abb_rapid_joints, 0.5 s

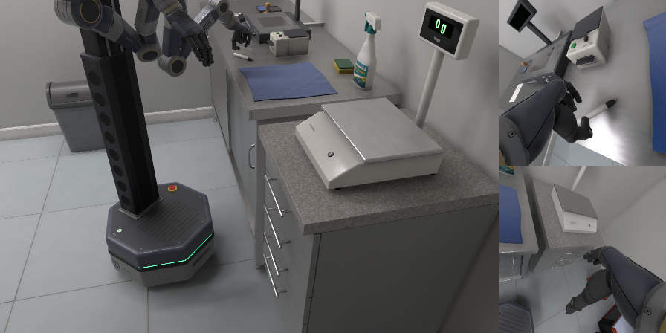R joints -89 56 47 127 -68 -107 -12, 349 -31 1116, 0 0 -100, 100 0 0, 96, tips 15 -12 123, 21 106 124, 4 106 125, -13 107 122, -28 104 102. L joints 37 -7 37 129 -1 -87 8, 163 504 944, 0 0 -100, -17 -98 0, 19, tips 16 -23 106, 17 -71 108, 6 -44 74, -10 -40 66, -21 -39 59. Torso joints 643. Camera 1133 -931 1558, -44 68 -59, 84 54 -1
T_ROB_R: MoveAbsJ [-88.6,55.8,46.5,126.8,-67.8,-106.7,-12.1], vmax, fine, tool0;
T_ROB_R: g_MoveTo 96.0;
T_ROB_R: Set_thumb [14.9,-12.0,123.1];
T_ROB_R: Set_index [21.1,105.6,124.2];
T_ROB_R: Set_middle [3.9,106.3,125.3];
T_ROB_R: Set_ring [-12.6,106.7,121.6];
T_ROB_R: Set_little [-28.2,104.3,102.2];
T_ROB_L: MoveAbsJ [36.7,-6.6,36.6,129.3,-1.0,-87.2,8.0], vmax, fine, tool0;
T_ROB_L: g_MoveTo 18.7;
T_ROB_L: Set_thumb [16.4,-23.5,106.4];
T_ROB_L: Set_index [17.1,-70.8,107.7];
T_ROB_L: Set_middle [6.4,-43.5,73.8];
T_ROB_L: Set_ring [-9.9,-40.1,65.8];
T_ROB_L: Set_little [-21.1,-39.2,59.4];
Set_torso [643.5];

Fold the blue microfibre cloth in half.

T_ROB_R: MoveAbsJ [-88.6,55.8,46.5,126.9,-67.9,-106.7,-12.1], vmax, fine, tool0;
T_ROB_L: MoveAbsJ [37.1,-1.1,37.9,131.4,-2.5,-93.7,4.2], vmax, fine, tool0;
T_ROB_L: g_MoveTo 18.8;
T_ROB_L: Set_index [17.1,-70.0,107.6];
T_ROB_L: Set_middle [6.4,-43.8,73.3];
T_ROB_L: Set_ring [-10.0,-39.9,65.8];
T_ROB_L: Set_little [-21.6,-39.3,58.9];
